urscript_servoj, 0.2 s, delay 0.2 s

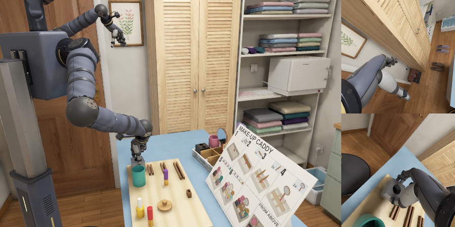R joints -58 37 23 113 -96 49 102, 185 -367 71, 0 0 -100, 62 79 0, 50, tips 16 15 125, 23 80 125, 6 80 125, -10 40 63, -21 39 56. L joints 103 20 -71 87 67 -98 62, 590 41 577, 0 0 -100, -100 0 0, 96, tips 15 12 123, 21 -106 124, 4 -106 125, -13 -107 122, -28 -104 102. Torso joints 917. Base. Camera -603 -1008 632, 82 47 -32, 49 -87 -3
servoj([-1.0111, 0.6480, 0.3977, 1.9803, -1.6693, 0.8498, 1.7811]) # right
rq_move(121) # right
set_thumb([0.016, 0.015, 0.125]) # right
set_index([0.023, 0.080, 0.125]) # right
set_middle([0.006, 0.080, 0.125]) # right
set_ring([-0.010, 0.040, 0.063]) # right
set_little([-0.021, 0.039, 0.056]) # right
servoj([1.7960, 0.3432, -1.2403, 1.5126, 1.1621, -1.7152, 1.0739]) # left
rq_move(0) # left
set_thumb([0.015, 0.012, 0.123]) # left
set_index([0.021, -0.106, 0.124]) # left
set_middle([0.004, -0.106, 0.125]) # left
set_ring([-0.013, -0.107, 0.122]) # left
set_little([-0.028, -0.104, 0.102]) # left
set_torso([0.917])
set_base([0.000, 0.000, 0.0000])

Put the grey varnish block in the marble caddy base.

servoj([-1.0167, 0.5908, 0.4757, 2.0419, -1.7006, 0.9416, 1.8098]) # right
rq_move(157) # right
set_thumb([0.015, 0.024, 0.123]) # right
set_index([0.023, 0.074, 0.125]) # right
set_middle([0.006, 0.072, 0.124]) # right
set_ring([-0.010, 0.040, 0.059]) # right
set_little([-0.021, 0.040, 0.053]) # right
servoj([1.7968, 0.3442, -1.2395, 1.5141, 1.1630, -1.7163, 1.0742]) # left
set_base([0.000, 0.000, -0.0001])
